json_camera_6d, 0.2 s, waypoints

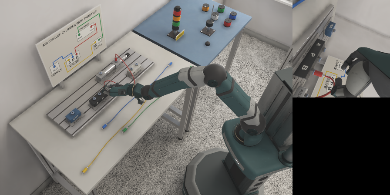R -199 -63 1456, -56 -40 72, -83 29 -48, 16, tips 17 25 106, 17 68 107, 7 44 74. Base. Camera 2095, 0 -61 -79
{"arm": {"position": [-0.199, -0.063, 1.456], "rotation": [0.013, 0.869, 0.494, -0.830, 0.285, -0.480], "gripper": 0.016, "thumb": [0.017, 0.025, 0.106], "index": [0.017, 0.068, 0.107], "middle": [0.007, 0.044, 0.074]}, "base": [0.000, 0.000, 0.000]}

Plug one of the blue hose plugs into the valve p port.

{"arm": {"position": [-0.187, -0.072, 1.424], "rotation": [0.012, 0.956, 0.294, -0.850, 0.165, -0.500], "gripper": 0.016, "thumb": [0.017, 0.026, 0.107], "index": [0.017, 0.068, 0.108], "middle": [0.007, 0.044, 0.075]}, "base": [0.000, 0.000, 0.000]}
